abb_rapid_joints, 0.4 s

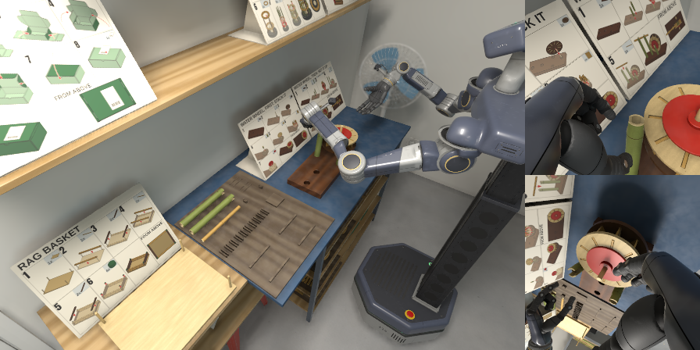R joints 62 59 -58 91 98 -83 125, 527 -179 271, 30 95 1, 9 -2 -100, 96, tips 15 -13 123, 21 106 124, 4 106 125, -12 107 121, -28 101 104. L joints 25 74 -67 56 93 -63 -3, 634 46 191, -23 -40 -89, -84 54 -2, 29, tips 15 -17 124, 15 -77 126, 6 -44 75, -10 -40 66, -21 -39 60. Torso joints 629. Base. Camera 91 1140 990, 47 -57 -67, -79 -61 -2
T_ROB_R: MoveAbsJ [61.6,58.5,-58.4,91.3,97.6,-82.9,125.1], vmax, fine, tool0;
T_ROB_R: g_MoveTo 96.0;
T_ROB_R: Set_thumb [14.6,-12.6,122.8];
T_ROB_R: Set_index [21.2,105.9,123.9];
T_ROB_R: Set_middle [4.1,106.3,125.2];
T_ROB_R: Set_ring [-12.4,106.9,121.5];
T_ROB_R: Set_little [-27.5,100.9,104.1];
T_ROB_L: MoveAbsJ [24.7,73.9,-66.5,56.2,92.7,-63.1,-2.7], vmax, fine, tool0;
T_ROB_L: g_MoveTo 28.8;
T_ROB_L: Set_thumb [14.6,-16.5,124.4];
T_ROB_L: Set_index [15.2,-76.9,125.6];
T_ROB_L: Set_middle [6.1,-43.7,74.5];
T_ROB_L: Set_ring [-9.9,-40.2,66.3];
T_ROB_L: Set_little [-21.0,-38.6,59.8];
Set_torso [629.4];
Set_base [0.0,0.0,0.0];

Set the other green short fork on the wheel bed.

T_ROB_R: Set_thumb [15.2,-12.1,123.3];
T_ROB_R: Set_index [21.0,105.6,124.3];
T_ROB_R: Set_middle [4.1,106.0,125.0];
T_ROB_R: Set_ring [-12.1,106.9,121.3];
T_ROB_R: Set_little [-28.3,104.1,101.8];
T_ROB_L: MoveAbsJ [18.8,78.1,-68.3,51.1,90.9,-67.0,-7.4], vmax, fine, tool0;
T_ROB_L: g_MoveTo 28.4;
T_ROB_L: Set_thumb [14.5,-16.8,124.4];
T_ROB_L: Set_index [15.2,-76.6,125.6];
T_ROB_L: Set_middle [6.1,-43.7,74.6];
T_ROB_L: Set_ring [-9.9,-40.4,65.7];
T_ROB_L: Set_little [-20.8,-38.6,59.9];
